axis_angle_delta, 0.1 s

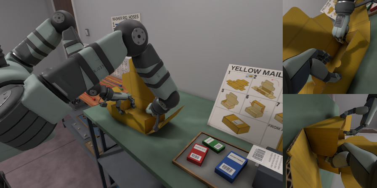R 546 -116 892, 59 8 -81, -9 100 4, 0, tips 15 38 103, 14 47 105, 5 39 52, -8 36 47. L 456 1 927, 25 -9 -97, -94 23 -26, 52, tips 13 -7 104, 18 -71 105, 3 -71 105, -10 -72 102. Base. Camera 79 -575 1317, 58 70 -41, 75 -66 -6

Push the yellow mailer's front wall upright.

right position: 0.2 -0.2 -1.5; rotation: -0.57 0.82 -0.02 1.1; thumb: 0.6 3.7 -2.8; index: 0.9 -3.9 -3.0; middle: 0.0 -0.1 0.1; ring: 0.0 0.0 0.0
left position: 0.3 0.1 -0.2; rotation: 0.00 0.86 -0.51 0.1; gripper: 5.0; thumb: -0.1 -0.2 0.0; index: 0.0 -0.1 0.0; middle: 0.1 0.0 0.0; ring: 0.0 0.0 0.0
base: 0.0 0.0 0.0
